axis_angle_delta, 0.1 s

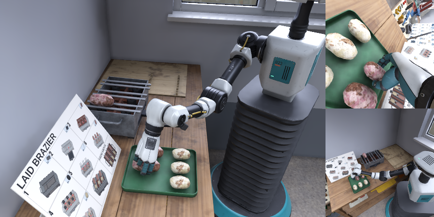R 693 -249 839, -6 -34 -94, 82 52 -24, 49, tips 15 14 125, 24 78 125, 6 78 126, -9 40 66, -21 39 60. Base. Camera 1204 199 1561, -66 -49 -57, -62 79 3

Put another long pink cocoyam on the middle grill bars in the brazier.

position: 0.0 0.0 0.0; gripper: 3.4; thumb: 0.1 0.6 -0.1; index: -0.1 -0.1 0.0; middle: 0.0 -0.2 -0.1; ring: -0.1 0.0 -0.1; little: 0.0 0.1 -0.1
base: 0.0 0.0 0.0
